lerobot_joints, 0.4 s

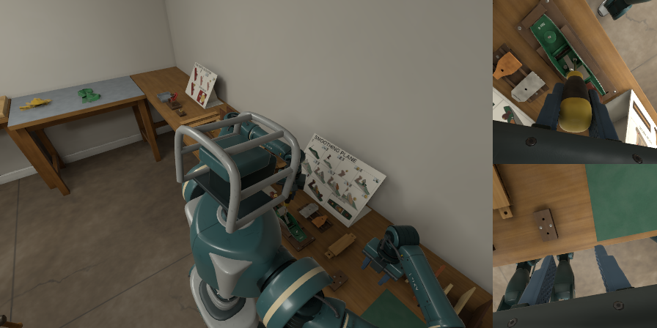R joints 87 67 -80 123 -86 96 -124, 369 -267 1068, -1 1 -100, 1 -100 -1, 50. L joints 105 43 -101 121 -81 84 -65, 373 140 1063, 0 1 -100, -63 78 1, 29. Torso joints 468. Base. Camera -167 -328 1826, 43 63 -65, 83 -56 0
{"right_j1.pos": 87.3, "right_j2.pos": 66.9, "right_j3.pos": -80.2, "right_j4.pos": 123.3, "right_j5.pos": -86.2, "right_j6.pos": 96.4, "right_j7.pos": -124.2, "right_grip.pos": 45, "left_j1.pos": 105.1, "left_j2.pos": 42.6, "left_j3.pos": -101.5, "left_j4.pos": 120.7, "left_j5.pos": -80.9, "left_j6.pos": 83.8, "left_j7.pos": -64.5, "left_grip.pos": 26, "t1.pos": 468.2, "forward.pos": 0.0, "left.pos": 0.0, "turn_left.pos": 0.0}

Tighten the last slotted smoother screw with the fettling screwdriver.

{"right_j1.pos": 87.2, "right_j2.pos": 66.9, "right_j3.pos": -80.2, "right_j4.pos": 123.3, "right_j5.pos": -86.3, "right_j6.pos": 96.3, "right_j7.pos": -124.2, "right_grip.pos": 45, "left_j1.pos": 106.9, "left_j2.pos": 42.5, "left_j3.pos": -103.7, "left_j4.pos": 121.1, "left_j5.pos": -80.4, "left_j6.pos": 82.0, "left_j7.pos": -9.3, "left_grip.pos": 1, "t1.pos": 468.9, "forward.pos": -0.1, "left.pos": 0.0, "turn_left.pos": 0.0}
